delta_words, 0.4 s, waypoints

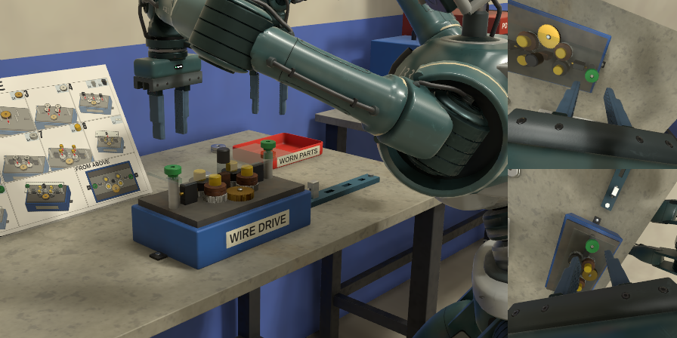R 29 292 1350, -1 100 0, 99 0 -14, 40. L -139 293 1180, 0 100 -1, -65 -1 -76, 40. Base. Camera 514, 0 29 96, 100 0 0

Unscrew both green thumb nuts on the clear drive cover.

R left 2 down 60 near 1 cw 17 open 1 L right 2 down 58 away 1 cw 6 B500500500
